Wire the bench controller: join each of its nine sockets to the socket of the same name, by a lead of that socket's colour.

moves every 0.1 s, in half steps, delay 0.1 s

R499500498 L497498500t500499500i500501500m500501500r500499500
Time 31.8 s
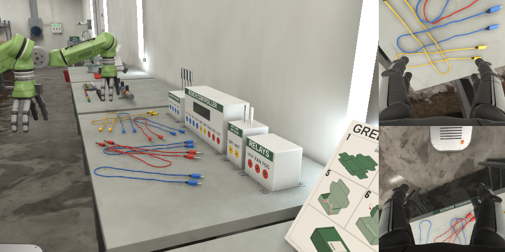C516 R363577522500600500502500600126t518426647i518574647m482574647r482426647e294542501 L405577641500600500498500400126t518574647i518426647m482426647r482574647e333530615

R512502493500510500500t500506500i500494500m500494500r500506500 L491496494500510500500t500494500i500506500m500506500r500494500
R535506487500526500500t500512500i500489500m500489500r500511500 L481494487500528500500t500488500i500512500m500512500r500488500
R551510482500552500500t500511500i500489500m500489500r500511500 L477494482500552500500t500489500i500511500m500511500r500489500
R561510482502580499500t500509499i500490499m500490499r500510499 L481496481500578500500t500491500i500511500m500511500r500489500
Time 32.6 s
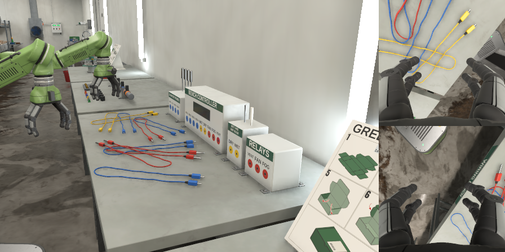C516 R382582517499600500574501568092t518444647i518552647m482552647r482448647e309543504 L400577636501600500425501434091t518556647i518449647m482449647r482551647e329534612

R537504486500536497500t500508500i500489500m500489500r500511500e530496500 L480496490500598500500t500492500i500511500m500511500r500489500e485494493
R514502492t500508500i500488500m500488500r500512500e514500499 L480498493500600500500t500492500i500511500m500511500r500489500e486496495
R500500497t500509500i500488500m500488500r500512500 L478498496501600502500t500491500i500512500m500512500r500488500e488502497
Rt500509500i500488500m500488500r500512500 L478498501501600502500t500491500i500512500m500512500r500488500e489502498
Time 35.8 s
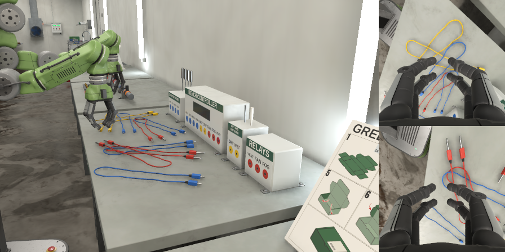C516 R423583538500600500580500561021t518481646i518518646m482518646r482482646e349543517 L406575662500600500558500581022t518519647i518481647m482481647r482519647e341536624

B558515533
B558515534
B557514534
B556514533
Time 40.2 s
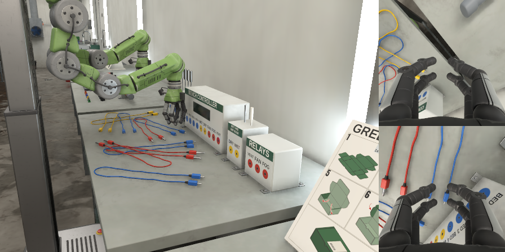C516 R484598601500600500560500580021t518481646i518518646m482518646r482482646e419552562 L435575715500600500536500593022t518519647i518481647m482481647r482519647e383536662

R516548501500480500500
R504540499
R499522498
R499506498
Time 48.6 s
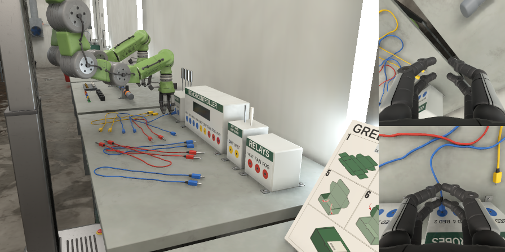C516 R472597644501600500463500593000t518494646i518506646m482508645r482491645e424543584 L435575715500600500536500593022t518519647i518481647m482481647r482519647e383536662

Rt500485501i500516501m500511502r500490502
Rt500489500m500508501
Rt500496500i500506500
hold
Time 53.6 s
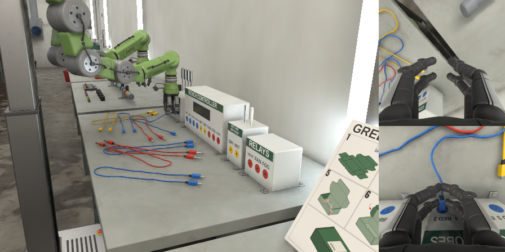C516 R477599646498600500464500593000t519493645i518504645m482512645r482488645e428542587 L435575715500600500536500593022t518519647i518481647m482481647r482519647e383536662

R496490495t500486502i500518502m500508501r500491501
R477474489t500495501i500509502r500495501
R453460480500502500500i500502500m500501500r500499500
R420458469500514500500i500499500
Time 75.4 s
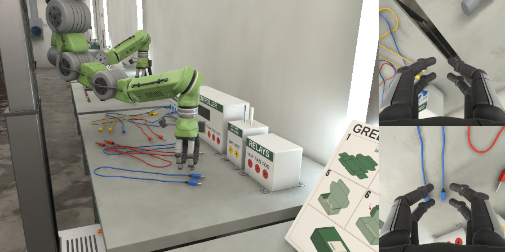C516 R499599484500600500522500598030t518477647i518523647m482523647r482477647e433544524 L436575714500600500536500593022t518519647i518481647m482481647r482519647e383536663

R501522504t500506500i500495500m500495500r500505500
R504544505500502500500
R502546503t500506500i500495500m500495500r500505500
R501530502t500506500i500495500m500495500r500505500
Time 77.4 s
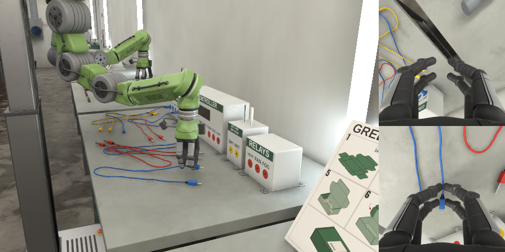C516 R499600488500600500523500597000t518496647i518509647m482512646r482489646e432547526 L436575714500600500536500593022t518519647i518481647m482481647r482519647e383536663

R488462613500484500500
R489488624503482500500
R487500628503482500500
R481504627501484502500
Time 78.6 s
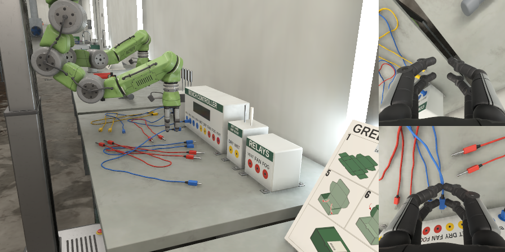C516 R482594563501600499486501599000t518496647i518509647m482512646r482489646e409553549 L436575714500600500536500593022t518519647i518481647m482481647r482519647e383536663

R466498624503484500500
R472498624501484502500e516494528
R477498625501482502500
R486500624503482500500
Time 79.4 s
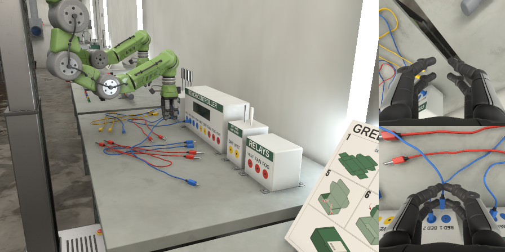C516 R478596611500600499466501594000t518496647i518509647m482512646r482489646e418552565 L436575714500600500536500593022t518519647i518481647m482481647r482519647e383536662

R523510511
R507504500
R500500497502498499500
hold
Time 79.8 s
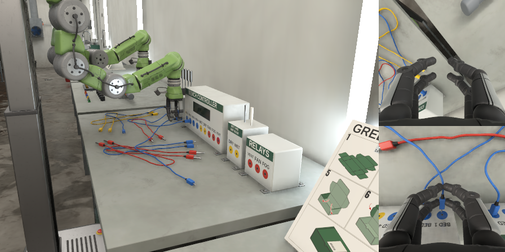C516 R483598614500600500465500594000t518496647i518509647m482512646r482489646e423552568 L436575714500600500536500593022t518519647i518481647m482481647r482519647e383535662

R499498498502500499500
hold
hold
hold
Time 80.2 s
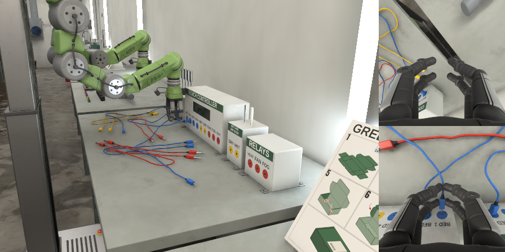C516 R483598614500600501465500594000t518496647i518509647m482512646r482489646e423553568 L436575714500600499536500593022t518519647i518481647m482481647r482519647e383535662

hold
hold
R499498496
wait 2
R499500498
hold
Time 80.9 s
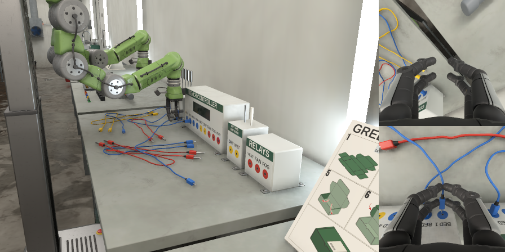C516 R483598613500600501465500594000t518496647i518509647m482512646r482489646e422553568 L436575714500600499536500593022t518519647i518481647m482481647r482519647e383535662

R502502499499496498500
R507506500501490494500
R511506502502490496500
R511504502
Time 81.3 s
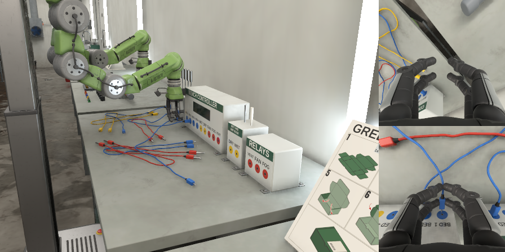C516 R484599614502600500462500592000t518496647i518509647m482512646r482489646e422553568 L436575714500600500536500593022t518519647i518481647m482481647r482519647e383535662

R508500501502498499500
R507498500
R506496501
R506494501
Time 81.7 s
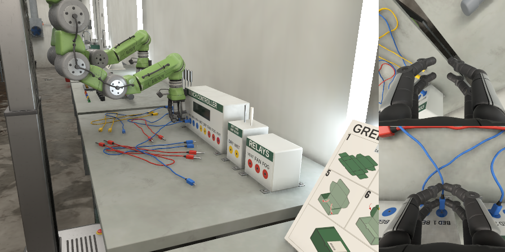C516 R486599614502600501459500591000t518496647i518509647m482512646r482489646e424553568 L436575714500600500536500593022t518519647i518481647m482481647r482519647e383535662

R504494499
hold
hold
R504498499t500526484i500465477m500466480r500532481
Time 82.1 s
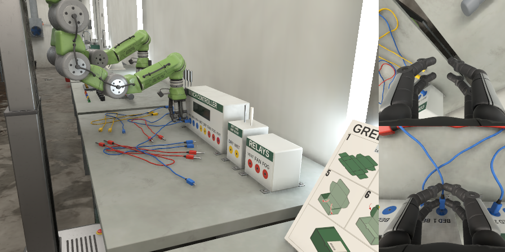C516 R486599615502600501459500591000t518496647i518509647m482512646r482489646e424553569 L435575714500600500536500593022t518519647i518481647m482481647r482519647e383535662

R507498500498500501500t500536473i500453460m500454464r500545465
R511496502t500537471i500451457m500452461r500546462
R512496503r500546462
R515498504500502500500t500537471m500452461
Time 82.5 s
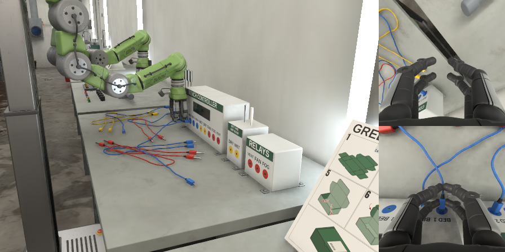C516 R487599615501600500459500591000t518496647i518509647m482512646r482490645e426552570 L435575714500600500536500593022t518519647i518481647m482481647r482519647e383535662

R521496505i500451457
R521496505
hold
R504498499
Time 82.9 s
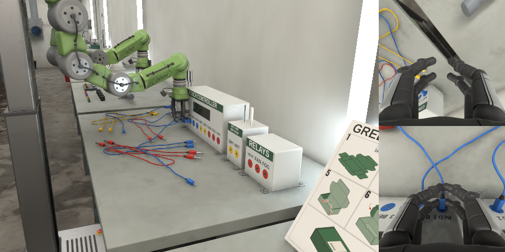C516 R489599615500600500460500592000t518496647i518509647m482512646r482490645e428551571 L435575714500600500536500593022t518519647i518481647m482481647r482519647e383535663

R498498497
hold
hold
hold
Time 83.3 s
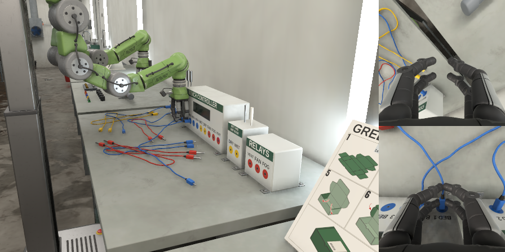C516 R489599615501600500460500592000t518496647i518509647m482512646r482490645e427551571 L436575714500600499536501593022t518519647i518481647m482481647r482519647e383535663

L496498498
R499498498500500500500t500536471r500545463
R500498497t500525481i500462472m500462474r500535476
R502498499t500501495i500489492m500488493r500510494
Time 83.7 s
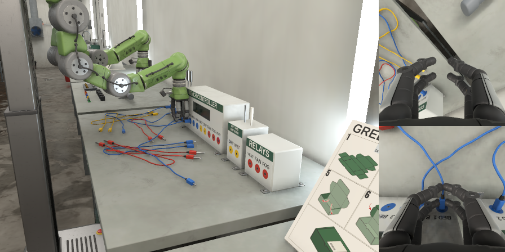C516 R489599615501600500460500592000t518496647i518509647m482512646r482490645e427551571 L435575714500600500536500593022t518519647i518481647m482481647r482519647e383536663

Rt500483500i500511500m500509500r500490501
R502496499t500480502i500518502m500512501r500487502
R500494497t500483502i500521503m500513501r500486502
R494490495t500494500i500510501m500507501r500493501
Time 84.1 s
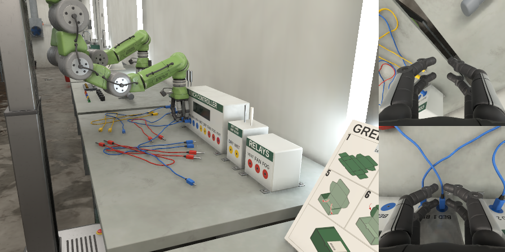C516 R489598615501600500460500592017t518482646i518515646m482518646r482483646e427551571 L435575714500600500536500593022t518519647i518481647m482481647r482519647e383536662

R480472483i500502500m500502500
R467458465t500501500m500499500
R470460428500508500500
R481472395500520500500r500501500
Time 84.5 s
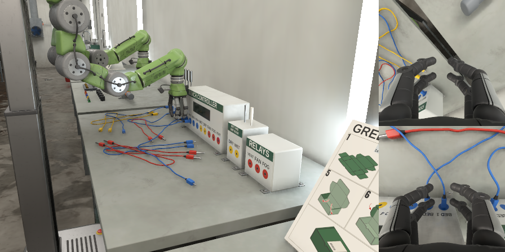C516 R486593612501600500460500592032t518476646i518524647m482524647r482476647e424550568 L436575714500600499536501593022t518519647i518481647m482481647r482519647e383535662

R495486378500528503500
R505496375500534503500
R511502376498538501500
R513504375498538501500
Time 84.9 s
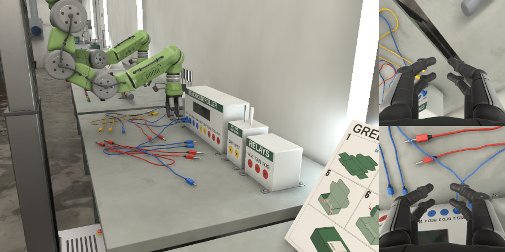C516 R484589589501600501477499597031t518476647i518524647m482523646r482477647e417551557 L435575714500600499536500593022t518519647i518481647m482481647r482519647e383535663

R513504375498540501500e486494468
R511504373498540501500
R511504373497538500500
R511504373497538500500
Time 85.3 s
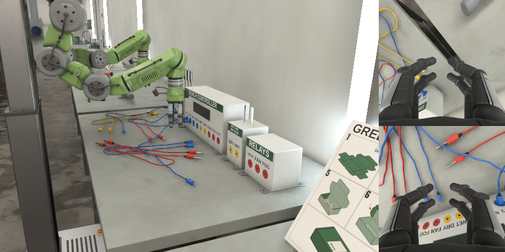C516 R487590563500600501506499600031t518476647i518524647m482523646r482477647e414551550 L436575714500600500536500593022t518519647i518481647m482481647r482519647e383535662

R513502375498538501500
R515502375498538501500
R515502375497538500500
R515502375497538500500
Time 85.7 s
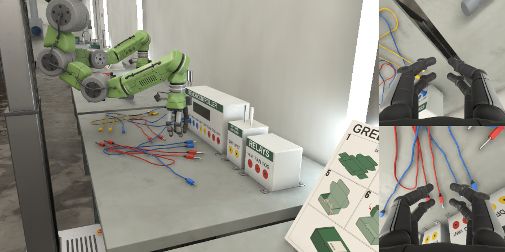C516 R490591537500600501533499595031t518476647i518524647m482523646r482477647e416551545 L435575714500600500536500593022t518519647i518481647m482481647r482519647e383535662

R514502373498538501500
R514502373498540501500
R514504373499540498500
R515508375499538498500
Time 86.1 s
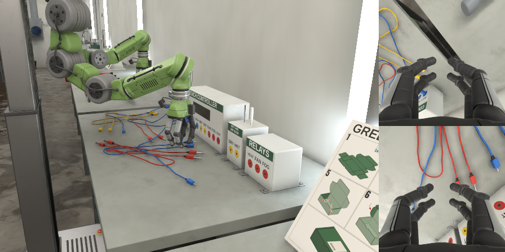C516 R493592510499600501558500582031t518476647i518524647m482523646r482477647e424550536 L436575714500600500536500593022t518519647i518481647m482481647r482519647e383535662

R513516382497536500500
R511522393497532500500
R507524418497522500500
R503522443499514498500
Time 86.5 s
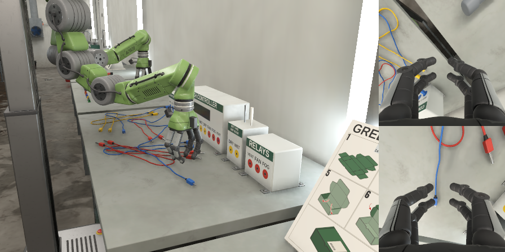C516 R496595486499600501577500564031t518476647i518524647m482523646r482477647e432549525 L436575714500600500536500593022t518519647i518481647m482481647r482519647e383535662

R499512471
R499502491
hold
R498498501
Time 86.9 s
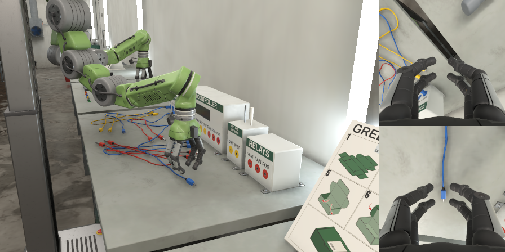C516 R497598478500600501581500559031t518476647i518524647m482523646r482477647e434549520 L436575714500600500536500593022t518519647i518481647m482481647r482519647e383535662

hold
hold
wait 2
R497498502
hold
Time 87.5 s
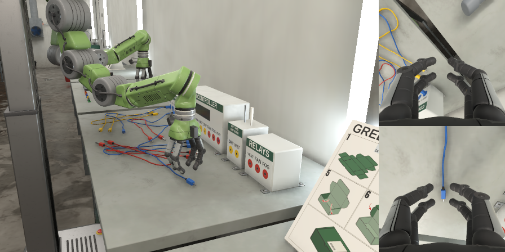C516 R497598478500600500581500559031t518476647i518524647m482523646r482477647e434549521 L436575714500600500536500593022t518519647i518481647m482481647r482519647e383535662

hold
R498498501
hold
R498502501t500503500i500497500m500497500r500503500
R501522504t500505500i500495500m500495500r500505500
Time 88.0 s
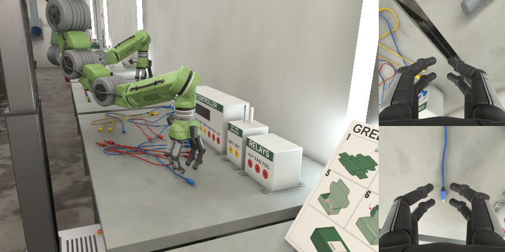C516 R497598478500600500581500559031t518477647i518524647m482523646r482477647e434549521 L436575714500600500536500593022t518519647i518481647m482481647r482519647e383535662

R502542506t500505500i500495500r500505500
R499546506t500505500i500495500m500495500r500505500
R500532503t500505500i500495500m500495500r500505500
R498516501t500505500i500495500m500495500r500505500
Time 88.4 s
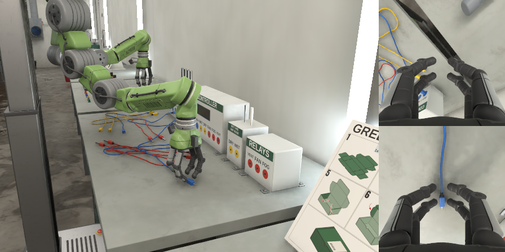C516 R497607479500600500581500559019t518483647i518518647m482518647r482483647e434551521 L436575714500600500536500593022t518519647i518481647m482481647r482519647e383535662

Rt500505500i500495500m500495500r500505500
Rt500505500i500495500m500495500r500505500
Rt500505500i500495500m500498500r500503500
Rt500505500i500495500m500500499r500500499
